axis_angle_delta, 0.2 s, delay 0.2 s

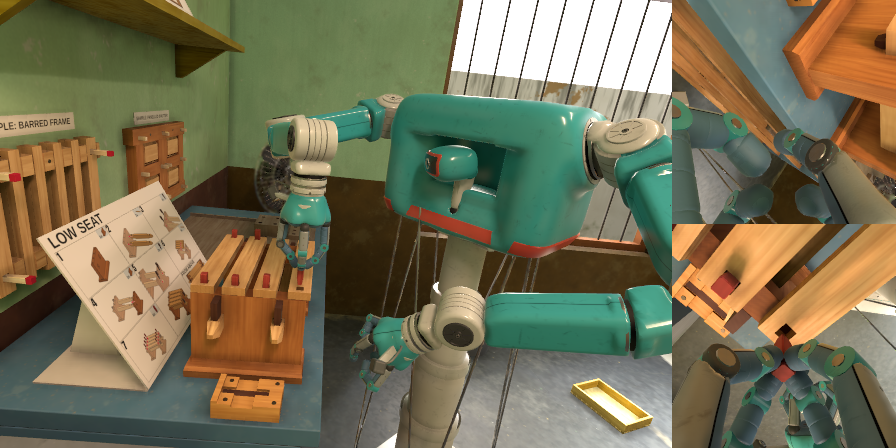R 479 -47 224, 2 2 -100, -79 61 0, 5, tips 0 -10 122, 10 0 122, 0 9 122, -10 0 122. L 432 69 79, 20 -71 -68, 81 -27 52, 6, tips 0 0 123, 19 0 91, 0 -19 91, -19 0 91. Base. Camera 866 456 505, -64 -70 -31, -76 65 10

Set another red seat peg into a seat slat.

right position: 0.1 0.0 -1.8; rotation: -0.69 0.56 0.46 1.6; gripper: 0.0; thumb: 0.0 1.9 -1.2; index: -2.5 0.0 -1.8; middle: 0.0 -2.7 -2.1; ring: 2.4 0.0 -1.7
left position: 0.0 0.0 0.0; gripper: 0.6; thumb: 0.0 0.0 0.0; index: -0.1 0.0 0.1; middle: 0.0 -0.1 0.0; ring: 0.1 0.0 0.1
base: 0.0 0.0 0.0
